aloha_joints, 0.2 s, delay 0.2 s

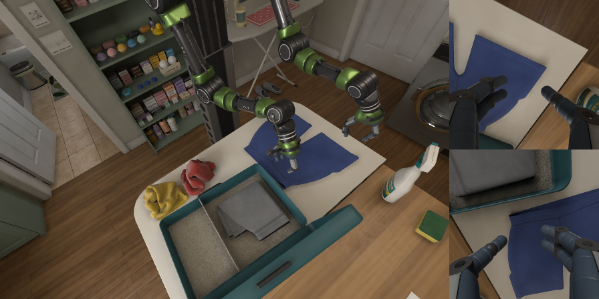R joints -11 13 93 -18 -69 -155, 601 -153 148, 0 -3 -100, -97 23 -1, 50, tips 0 -34 145, 12 33 147, -12 33 147. L joints -6 28 69 -14 -62 -153, 696 167 140, -3 -6 -100, 95 29 -5, 50, tips 0 34 145, 12 -33 147, -12 -33 147. Torso joints 792. Base. Camera 872 -537 895, -53 27 -81, 60 79 -13
[-0.109, 0.496, 1.200, -0.236, -1.085, -2.670, 0.40, 0.000, 0.034, 0.145, 0.012, -0.033, 0.147, -0.012, -0.033, 0.147, -0.198, 0.220, 1.625, -0.314, -1.208, -2.707, 0.40, 0.000, -0.034, 0.145, 0.012, 0.033, 0.147, -0.012, 0.033, 0.147, 0.792, 0.000, 0.000, 0.000]

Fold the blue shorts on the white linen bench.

[-0.117, 0.479, 1.229, -0.241, -1.050, -2.767, 0.40, 0.000, 0.034, 0.146, 0.012, -0.033, 0.147, -0.012, -0.033, 0.147, -0.207, 0.224, 1.603, -0.280, -1.188, -2.707, 0.40, 0.000, -0.034, 0.145, 0.012, 0.033, 0.147, -0.012, 0.033, 0.147, 0.792, 0.000, 0.000, 0.000]
